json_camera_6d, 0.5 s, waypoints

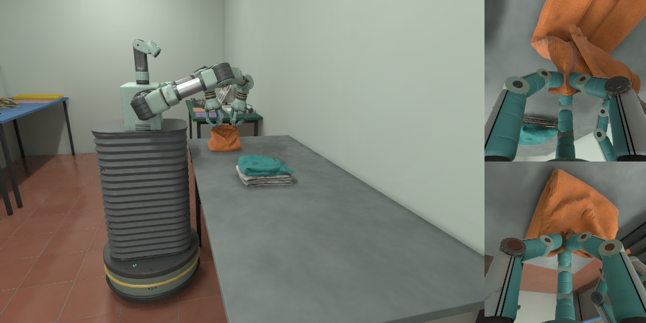R -42 -206 1622, -24 89 39, -94 -11 -33, 4, tips 0 -12 144, 7 4 143, -8 4 143. L -137 -199 1597, 21 94 26, 25 -31 92, 5, tips 0 12 143, 10 -5 143, -7 -4 142. Base. Camera 473, 2 -95 -32
{"right": {"position": [-0.042, -0.206, 1.622], "rotation": [0.248, 0.445, -0.861, -0.939, -0.107, -0.326], "gripper": 0.004, "thumb": [0.000, -0.012, 0.144], "index": [0.007, 0.004, 0.143], "middle": [-0.008, 0.004, 0.143]}, "left": {"position": [-0.137, -0.199, 1.597], "rotation": [-0.945, 0.122, 0.302, 0.253, -0.309, 0.917], "gripper": 0.005, "thumb": [0.000, 0.012, 0.143], "index": [0.010, -0.005, 0.143], "middle": [-0.007, -0.004, 0.142]}, "base": [0.000, 0.000, 0.000]}

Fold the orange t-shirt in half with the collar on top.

{"right": {"position": [-0.051, -0.191, 1.657], "rotation": [0.245, 0.409, -0.879, -0.948, -0.087, -0.305], "gripper": 0.012, "thumb": [0.000, 0.007, 0.132], "index": [-0.016, -0.009, 0.125], "middle": [0.014, -0.009, 0.125]}, "left": {"position": [-0.146, -0.185, 1.631], "rotation": [-0.940, 0.142, 0.311, 0.254, -0.315, 0.914], "gripper": 0.008, "thumb": [0.000, -0.006, 0.132], "index": [-0.013, 0.007, 0.126], "middle": [0.013, 0.007, 0.126]}, "base": [0.000, 0.000, 0.000]}
